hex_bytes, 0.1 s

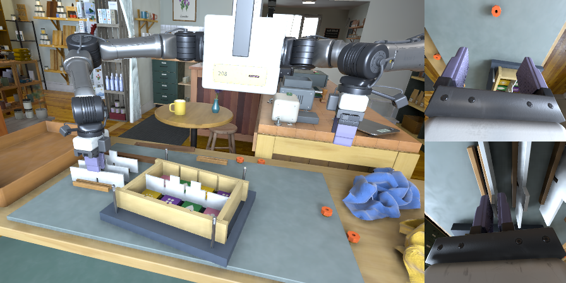R -328 376 658, 0 100 0, 17 0 98, 11. L 328 203 568, 0 100 0, -38 0 -93, 77. Base. Camera 454, 2 39 92, 100 -6 0

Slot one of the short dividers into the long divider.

800800800800800800FFF8008008008008008002E2800800800
